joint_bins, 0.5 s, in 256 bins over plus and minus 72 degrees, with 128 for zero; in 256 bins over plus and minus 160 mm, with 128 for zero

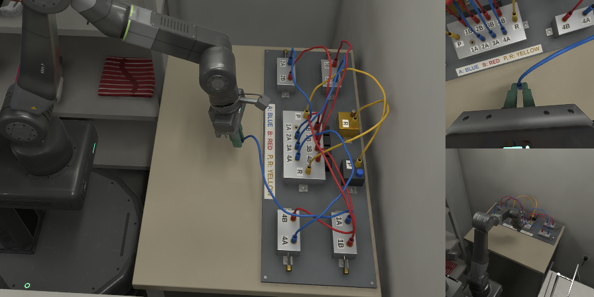R joints -2 28 85 -4 55 15, 584 -58 912, 21 -5 -98, -19 -98 1, 11. Torso joints 329. Base. Camera 584 -811 1948, -3 57 -82, 100 5 0

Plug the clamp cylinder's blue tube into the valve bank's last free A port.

104 132 140 75 94 203 0 128 128 128 128
